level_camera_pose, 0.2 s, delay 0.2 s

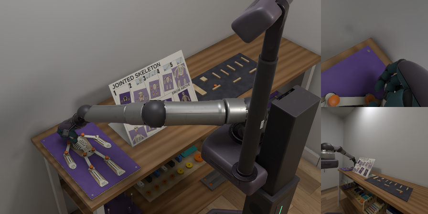R -402 1330 1269, -1 100 0, -86 -1 52, 9, tips 17 30 107, 18 64 108, 6 43 74, -10 41 65, -22 39 59. Base. Camera 1364, 0 66 75, 100 0 0
R400833567499600500414499552009t500500500i500500500m500500500r500500500l500500500 B500500500

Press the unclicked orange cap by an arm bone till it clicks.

R400832568500600500414500552009r500501500
